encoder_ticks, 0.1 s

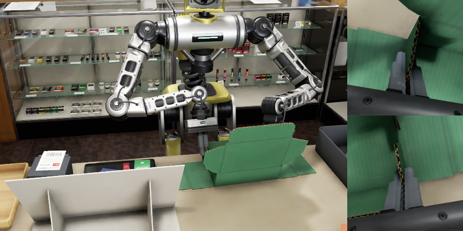R joints 39 28 -80 125 15 -98 81, 345 -54 49, 49 2 -87, 5 -100 0, 2. L joints 33 39 -53 111 32 -87 56, 443 175 34, 35 2 -94, 5 -100 0, 2. Torso joints 445. Base. Camera 1477 -344 818, -87 14 -47, 15 99 0
2496,2364,1133,3474,2217,935,2973,2,2421,2489,1441,3307,2411,1063,2690,2,445,0,0,2048

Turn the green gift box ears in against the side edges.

2512,2351,1198,3419,2363,936,2924,0,2390,2510,1422,3342,2335,1109,2721,0,445,0,0,2048
